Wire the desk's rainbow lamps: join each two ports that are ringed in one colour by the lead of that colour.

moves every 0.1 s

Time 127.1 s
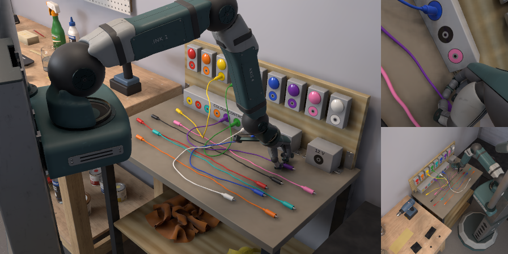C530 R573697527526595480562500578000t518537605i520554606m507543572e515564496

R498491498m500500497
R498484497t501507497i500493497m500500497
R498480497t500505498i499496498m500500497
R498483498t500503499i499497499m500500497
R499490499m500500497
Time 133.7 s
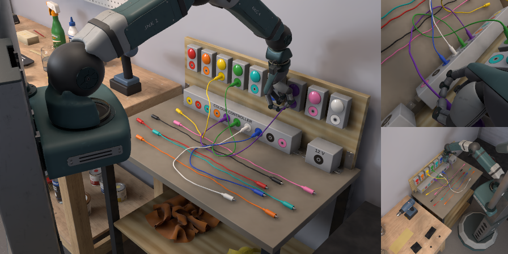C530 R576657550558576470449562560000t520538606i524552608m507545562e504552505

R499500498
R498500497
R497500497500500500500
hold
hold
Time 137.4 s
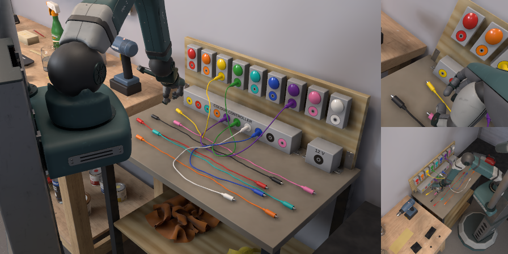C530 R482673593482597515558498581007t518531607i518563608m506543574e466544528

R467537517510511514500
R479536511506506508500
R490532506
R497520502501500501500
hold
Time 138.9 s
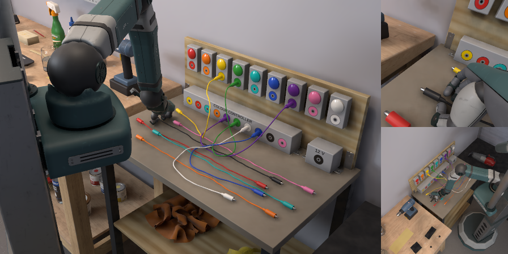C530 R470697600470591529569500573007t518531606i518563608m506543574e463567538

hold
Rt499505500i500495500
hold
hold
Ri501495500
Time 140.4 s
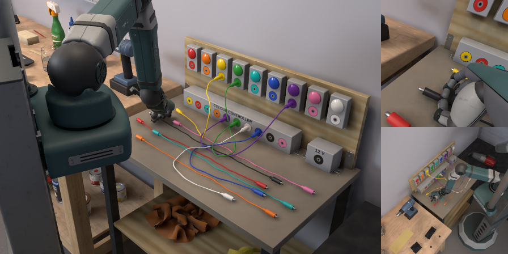C530 R470695600470591529569500573000t518537605i521553607m506543570e463564537

R497481498t500503499m500500497
R498488499t501504499m500500497
Rm500500497
Rm500500497
hold
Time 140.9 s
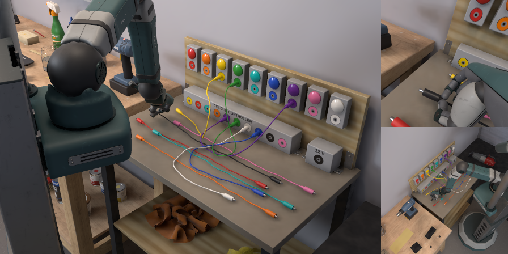C530 R469690599469591529569500573000t518537606i519553608m507543565e462559536

R500497500500501501500
R501486500498505505500i501495498m500501499
R502472500497511511500
R504458499496517515500t501505497i501495497m500501499
R507451497495521517500m500501499
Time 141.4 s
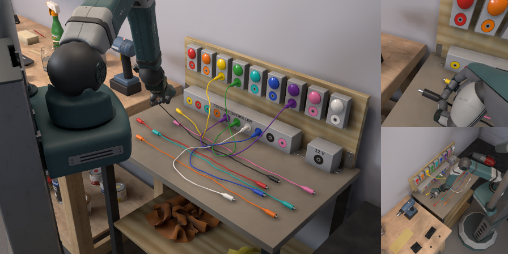C530 R470677599460586532579515559000t518537606i520553608m507545563e462550532

R513452488494523517500
R519457478494524516500t501507497i501494497
R525464466494524514500t501508496i501493496
R530471458494523512500t501509496i501492496
R534477454494523510500t501510495i501491495
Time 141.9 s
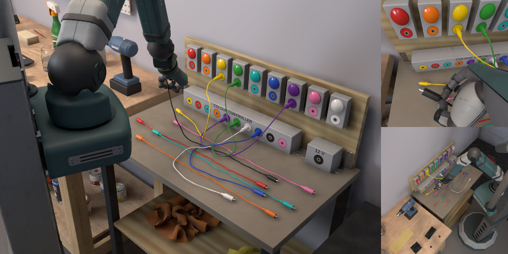C530 R481657585455579542589540520000t518537606i520552608m507545563e464529518

R537481454494524510500i501491494
R542489456494524510500t501511494i501491494
R546497458493525509500
R550508463494524509500
R553517469494524508500
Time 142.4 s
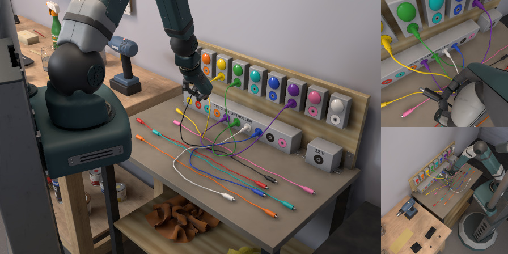C530 R503655565463576553581554478000t517537606i519552608m507545563e473522506

R553526475495522508500
R553531480496521507500
R552534482496520506500
R551534482496519506500
R550533482497518506500
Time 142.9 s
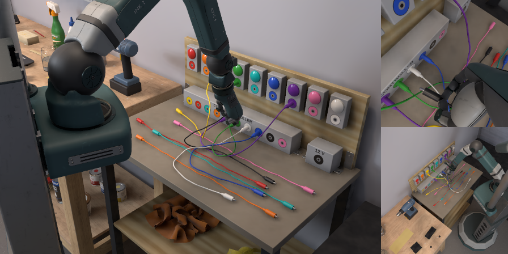C530 R529671556473577558560561448000t517537606i519552608m507545563e490536507

R548532483497517505500
R543529483498513503500
R538525484499508501500
R533522484
R529520486499501500500
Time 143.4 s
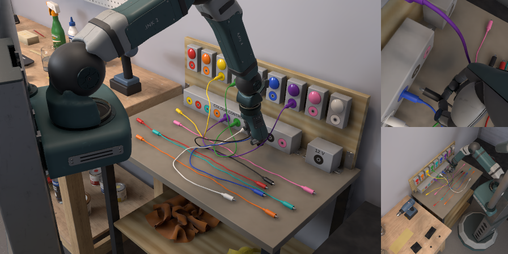C530 R549685549480578560548561437000t517537606i519552608m507545563e504551505

R523518492
R518516499t501508496i501493496
R510510501t501505498i501496498
hold
hold
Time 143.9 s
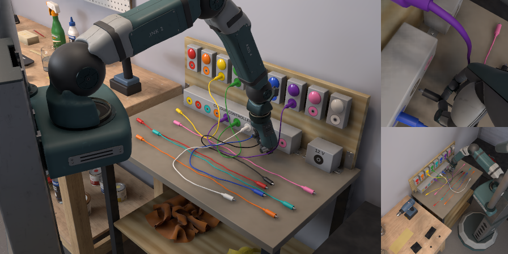C530 R556690548480578559548561436000t517537607i519553608m507545563e509560504

R500500500
hold
hold
R501499501
R502499502501501499500
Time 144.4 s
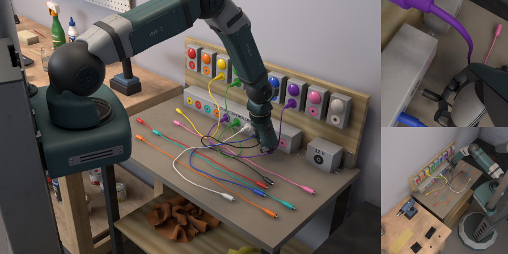C530 R556690548480578559548561437000t517537607i519553608m507545563e509560504

R503500503
R503501503
R504500503
R504500503
hold
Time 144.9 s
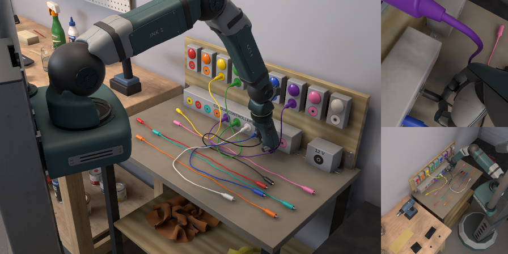C530 R558690550481578560548561437000t517537607i519553608m507545563e509561505

Rt502506497i501494497
Rt502508496i501493496
Ri501492496
Rt502510495i501491495
R502499503t502511494i501490494
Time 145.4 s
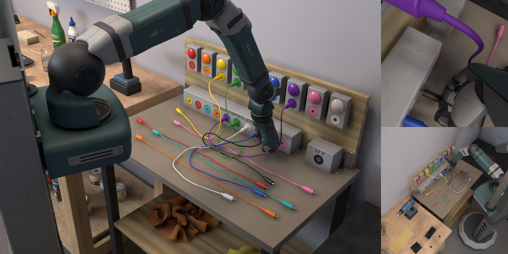C530 R558690550481578560548561436000t517537607i520553608m507545563e509561505

R503499504
R504499505
R505499505t502511494
R506499505
R506499506
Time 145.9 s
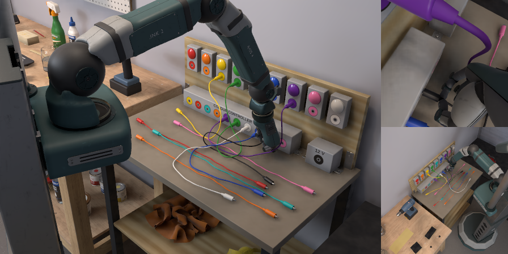C530 R559691551481578560547561436000t517538606i522553609m507545563e509562505

R506498506
R506498506
R508498507
R508498508
R509498508
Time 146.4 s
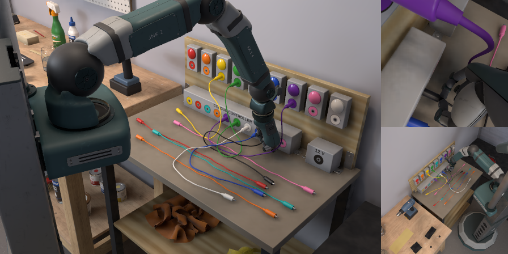C530 R559691551480578560547561436000t517538606i522553608m507545563e509563505

R508498507
R506498505
R503498502
R501498501
R501498500
hold
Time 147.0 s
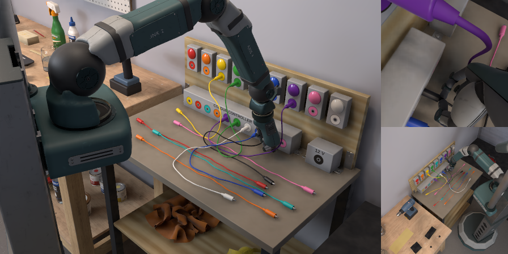C530 R559690551481578560548561436000t517538606i522553609m507545563e509562505

hold
Rt502509495i499491494m500500501
Rt501503498i498497496m500499505
Rt501496501i497507499m500501507
R500499501t501494500i498510500m500499509
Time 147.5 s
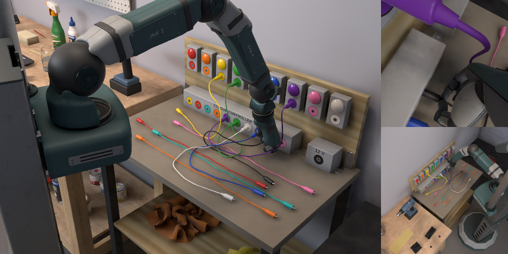C530 R559690551481578560548561437000t517536607i519556607m507545568e509562505

Rt501493500i498510500m500499507
Rt500496500i499505500
hold
R500500499
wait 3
R499488492
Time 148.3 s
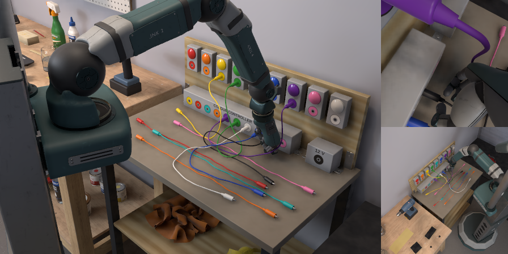C530 R559690551481578560548561437008t518530607i518564608m507544574e509562505

R496476484499499500500
R485465478500497499500
R471463479501493497500
R455472492502485493500
R443485506503479491500
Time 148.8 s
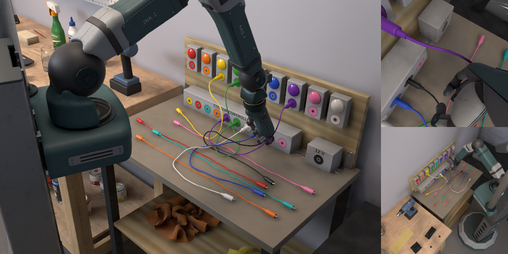C530 R548675543479578559557559443008t518530607i518564608m507544574e503542500

R436493514503476490500
R435494516504475489500
R436494520504475489500
R438495525505474489500
R444498535506473488500
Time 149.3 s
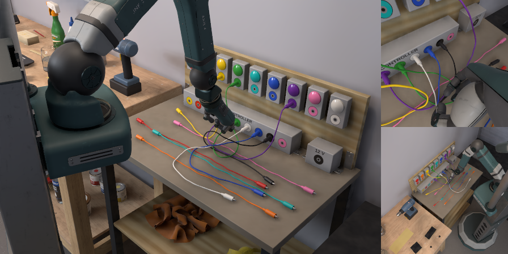C530 R516672551469579553586547479008t518530607i518564608m507544574e489534507

R450501545506473487500
R460505555506473487500
R470507561506475487500
R479509566506477487500
R485509568506479487500
